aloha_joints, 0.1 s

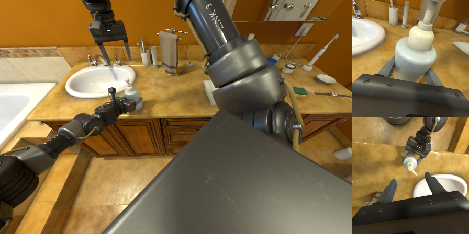R joints 130 13 -134 65 -78 48 157, 617 -258 295, 1 0 -100, 43 90 1, 75. L joints 74 -6 -102 64 -3 -8 -97, 620 -265 70, 39 -86 -34, -91 -42 0, 68. Torso joints 677. Camera 101 -54 543, 42 -45 -79, -73 -68 0
[1.296, -0.111, -1.779, 1.121, -0.049, -0.147, -1.701, 0.62, 2.263, 0.235, -2.336, 1.141, -1.367, 0.835, 2.745, 0.68, 0.677]

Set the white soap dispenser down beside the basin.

[1.293, -0.113, -1.779, 1.115, -0.049, -0.144, -1.700, 0.54, 2.281, 0.196, -2.385, 1.087, -1.389, 0.896, 2.693, 0.82, 0.677]
